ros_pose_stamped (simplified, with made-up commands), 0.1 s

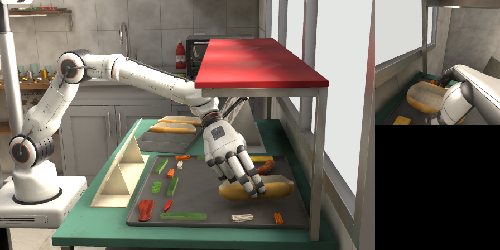R 805 -300 68, 49 -7 -87, 1 -100 9, 84, tips 21 12 177, 34 118 178, 9 117 178, -14 58 81, -31 59 73. Base. Camera 720 -1406 540, -8 96 -27, 100 8 -2
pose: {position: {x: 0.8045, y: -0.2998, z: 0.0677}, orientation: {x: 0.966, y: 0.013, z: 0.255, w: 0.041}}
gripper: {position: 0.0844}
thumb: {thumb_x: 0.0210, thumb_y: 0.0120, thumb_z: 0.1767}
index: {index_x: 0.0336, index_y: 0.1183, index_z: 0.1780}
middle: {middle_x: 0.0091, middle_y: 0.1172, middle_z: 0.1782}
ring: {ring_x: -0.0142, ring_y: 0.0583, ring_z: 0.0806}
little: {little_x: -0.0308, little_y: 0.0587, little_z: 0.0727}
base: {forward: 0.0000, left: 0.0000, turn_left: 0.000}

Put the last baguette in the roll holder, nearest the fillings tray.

pose: {position: {x: 0.7796, y: -0.2686, z: 0.0799}, orientation: {x: 0.964, y: 0.014, z: 0.261, w: 0.053}}
gripper: {position: 0.0699}
thumb: {thumb_x: 0.0215, thumb_y: 0.0220, thumb_z: 0.1765}
index: {index_x: 0.0336, index_y: 0.1124, index_z: 0.1779}
middle: {middle_x: 0.0091, middle_y: 0.1142, middle_z: 0.1773}
ring: {ring_x: -0.0143, ring_y: 0.0594, ring_z: 0.0802}
little: {little_x: -0.0306, little_y: 0.0595, little_z: 0.0720}
base: {forward: 0.0002, left: 0.0001, turn_left: 0.000}
